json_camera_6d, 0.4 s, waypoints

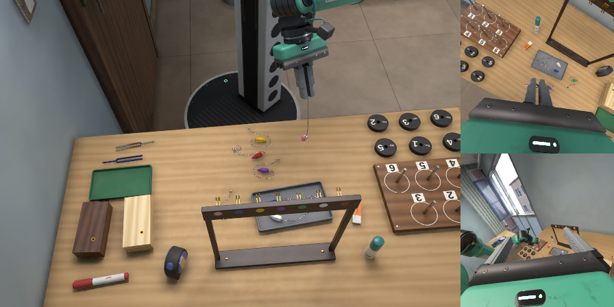R -271 -467 727, 79 53 -31, -60 77 -21, 110. L 177 -142 899, 24 87 44, -91 35 -21, 7. Camera 1770, -5 -54 -84
{"right": {"position": [-0.271, -0.467, 0.727], "rotation": [-0.129, -0.348, -0.929, -0.600, 0.773, -0.206], "gripper": 0.110}, "left": {"position": [0.177, -0.142, 0.899], "rotation": [0.334, 0.350, -0.875, -0.913, 0.352, -0.207], "gripper": 0.007}}

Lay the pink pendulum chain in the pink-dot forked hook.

{"right": {"position": [-0.270, -0.467, 0.727], "rotation": [-0.129, -0.350, -0.928, -0.600, 0.773, -0.208], "gripper": 0.110}, "left": {"position": [0.076, -0.048, 0.824], "rotation": [0.176, 0.292, -0.940, -0.970, 0.213, -0.116], "gripper": 0.007}}
